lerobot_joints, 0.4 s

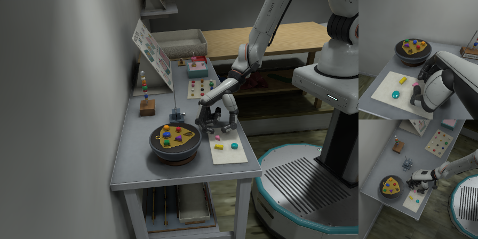R joints 4 26 129 137 27 -120, 629 70 22, 16 49 -86, 94 -34 -2, 8, tips 24 45 155, 25 88 156, 9 62 105, -14 57 94, -30 55 85. Torso joints 481. Base. Camera 962 698 540, -25 -80 -54, -94 34 -7
{"j1.pos": 4.0, "j2.pos": 25.5, "j3.pos": 129.4, "j4.pos": 136.7, "j5.pos": 27.0, "j6.pos": -119.9, "grip.pos": 6, "thumb_x.pos": 24.1, "thumb_y.pos": 45.2, "thumb_z.pos": 154.7, "index_x.pos": 24.9, "index_y.pos": 87.9, "index_z.pos": 156.4, "middle_x.pos": 9.3, "middle_y.pos": 61.5, "middle_z.pos": 105.3, "ring_x.pos": -13.7, "ring_y.pos": 57.4, "ring_z.pos": 93.6, "little_x.pos": -30.2, "little_y.pos": 55.1, "little_z.pos": 85.0, "t1.pos": 481.4, "forward.pos": 0.0, "left.pos": 0.0, "turn_left.pos": 0.0}

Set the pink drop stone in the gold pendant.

{"j1.pos": 2.8, "j2.pos": 29.3, "j3.pos": 128.3, "j4.pos": 141.7, "j5.pos": 29.7, "j6.pos": -125.6, "grip.pos": 6, "thumb_x.pos": 24.0, "thumb_y.pos": 45.2, "thumb_z.pos": 154.7, "index_x.pos": 24.3, "index_y.pos": 87.4, "index_z.pos": 156.5, "middle_x.pos": 9.2, "middle_y.pos": 61.8, "middle_z.pos": 105.5, "ring_x.pos": -13.7, "ring_y.pos": 57.5, "ring_z.pos": 93.7, "little_x.pos": -30.0, "little_y.pos": 55.1, "little_z.pos": 85.0, "t1.pos": 481.4, "forward.pos": 0.0, "left.pos": 0.0, "turn_left.pos": 0.0}
